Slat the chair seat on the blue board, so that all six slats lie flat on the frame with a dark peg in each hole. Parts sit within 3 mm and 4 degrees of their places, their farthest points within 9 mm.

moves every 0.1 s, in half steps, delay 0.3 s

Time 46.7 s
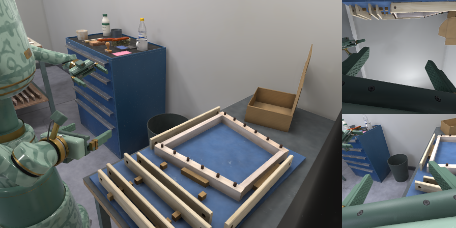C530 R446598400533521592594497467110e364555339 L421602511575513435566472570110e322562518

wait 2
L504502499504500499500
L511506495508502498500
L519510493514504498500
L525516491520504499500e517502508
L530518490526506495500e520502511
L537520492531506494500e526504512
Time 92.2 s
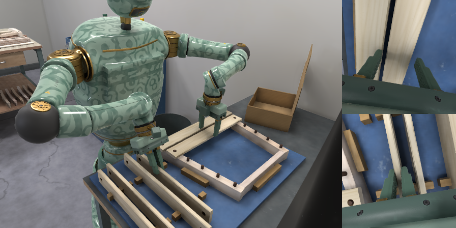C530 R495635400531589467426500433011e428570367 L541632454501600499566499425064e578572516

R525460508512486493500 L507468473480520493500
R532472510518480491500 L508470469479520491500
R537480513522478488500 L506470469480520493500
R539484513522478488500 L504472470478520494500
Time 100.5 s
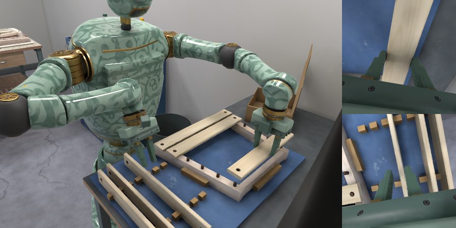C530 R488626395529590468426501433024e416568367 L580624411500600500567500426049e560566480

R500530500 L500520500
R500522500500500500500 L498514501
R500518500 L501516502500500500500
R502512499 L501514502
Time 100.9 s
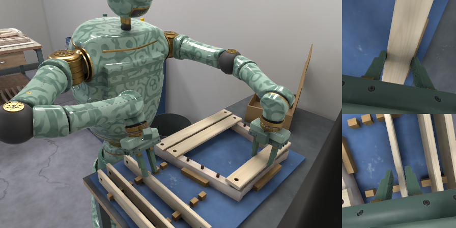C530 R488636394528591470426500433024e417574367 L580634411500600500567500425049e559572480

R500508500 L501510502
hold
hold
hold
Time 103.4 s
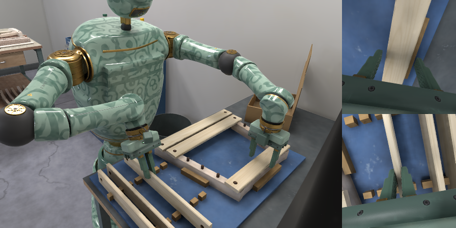C530 R489633394527591470426501433011e416572367 L580632411501600499565498424064e562570483

R537468513516484490500 L469466516480520493500
R542478518520480489500 L467466517478520494500
R545482521522476488500 L467464517478522494500
R545484521522476488500 L467464517480522493500
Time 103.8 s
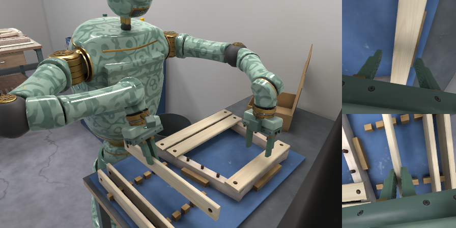C530 R493622396533592479431508428011e415569367 L575624414505599485555485418064e571566496

R545484521522478488500 L469466516480522495500
R545482521524478488500 L467464515480522495500
R545482521524476488500 L467466517480520493500
R545484521522476488500 L467464517478520494500
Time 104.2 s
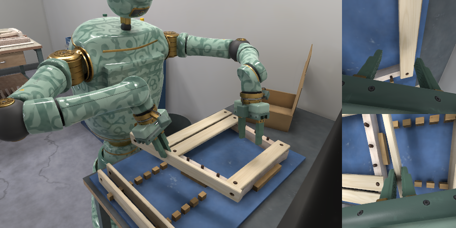C530 R501618400541591499444524421011e415571367 L568617417507595470541470414064e575566505

R545482521522478488500e521512501 L465464518478522494500
R543480522524478488500 L467464517480522493500
R543480520523478486500 L467466517480520493500
R543482520524478488500 L465464518480520493500
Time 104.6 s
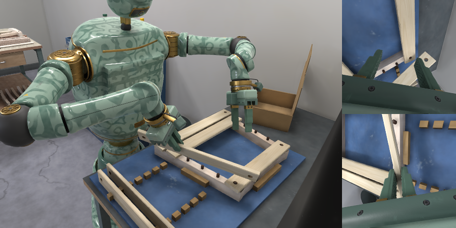C530 R512615404546586523462542418011e419575367 L561609421506588454525454415064e578566516

R541480520522478488500 L465464518480522493500
R536482519520480489500 L471468514482520494500
R531484515516484490500 L474472513484516496500
R521490509511490493500 L482480509489510497500
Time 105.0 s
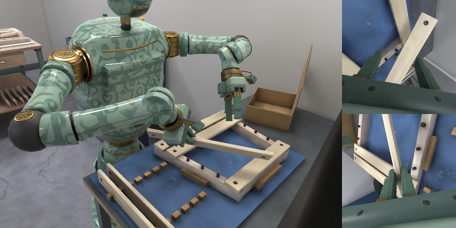C530 R523610409547574549483561423011e427580368 L553600425502578438507438422064e579567527

R510492506507494496500 L487488506493506498500
R503496503
hold
hold
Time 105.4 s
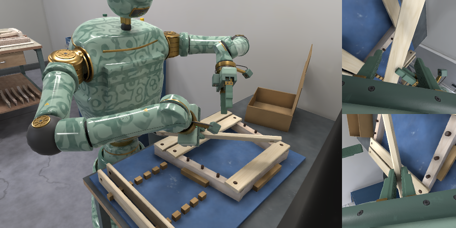C530 R528608412545566561495570428011e432582369 L548595427498572430497430429064e579567530

L495506495500502500500
L490514486
L483526474
L478536463498500501500
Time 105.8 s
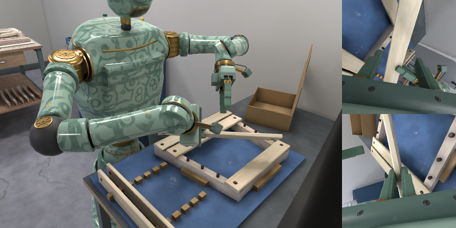C530 R529607412545564562496571429011e433583369 L548595427497571429496429429064e579568530

L477542459
L477542459
L483532467
L492522477
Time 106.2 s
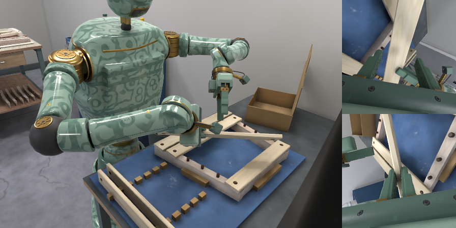C530 R529607412545564562496571429011e433583369 L544602420496570429496429430064e579572522

L497512488
L498506494
hold
hold
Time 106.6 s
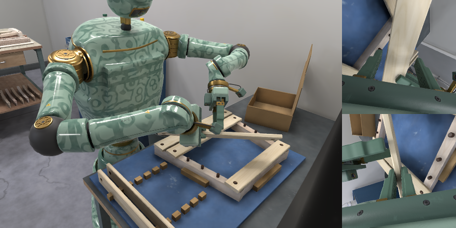C530 R529607412545564562496571429011e433583369 L541609414496570429496429430064e577575516

L499498502500500500474
hold
hold
hold
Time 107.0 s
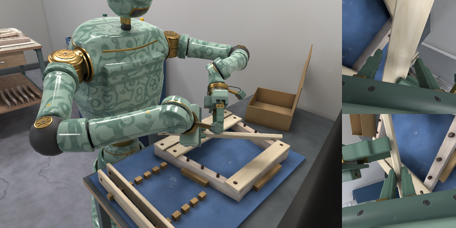C530 R529607412545564562496571429011e433583369 L541609413496570429496429430064e577575515

hold
hold
R501498502500500500513
hold
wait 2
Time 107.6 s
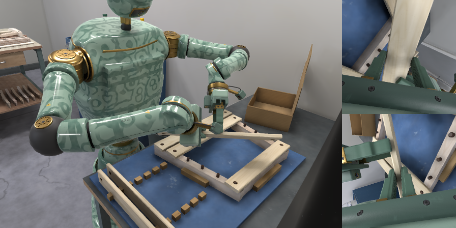C530 R529607412545564562496571429011e433583370 L541609413496570429496429430049e577575516

R495496497
R492490492
R483484484 L501498502
R470476473496504501500 L502500506502496501500
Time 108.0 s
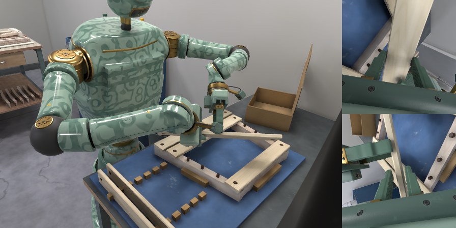C530 R529607412544564562496571429024e433583369 L541609413496570429496429430049e577575515

R455474462491508505500 L503502512509492504500
R440478454486514508500 L505504519514486505500
R432488456482518511500 L509508527518482506500
R432498462478520512500 L511512532522478506500
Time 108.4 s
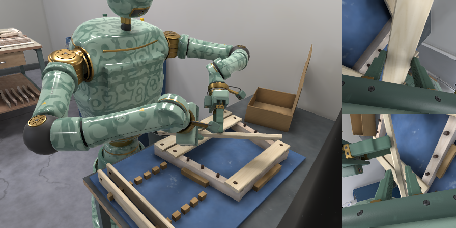C530 R525604408545565561495570429024e429581368 L541610414497571430497430429049e577575516

R437512467479522514500 L513512534525476508500
R443522472479524514500 L511512534525476510500
R448528477476524512500 L511512534525476508500
R449530480477522514500 L511512534525476508500
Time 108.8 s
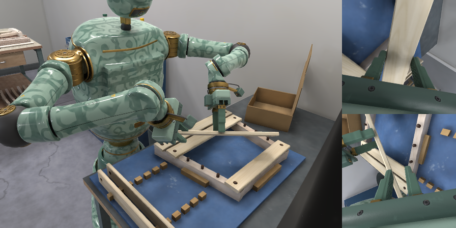C530 R511602399547576545481559422024e415574367 L543612419502580440510440421049e577572515

R449530480477522514500 L509510535525476508500
R449530480476522512500 L509510535525476508500
R449530480478522512500 L509510535525476508500
R449530478479524514500 L511510534525476508500
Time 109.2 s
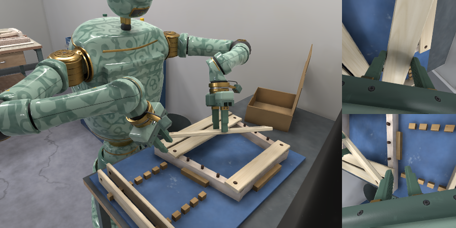C530 R500608393545586523461543419024e404571368 L546615426506590457529457414049e577568514

R447530479477524514500 L509510535525478508500
R447528481477522514500 L509508535525476510500
R450526482479520514500 L509508533523478508500
R456524483480520511500 L508508529520480507500
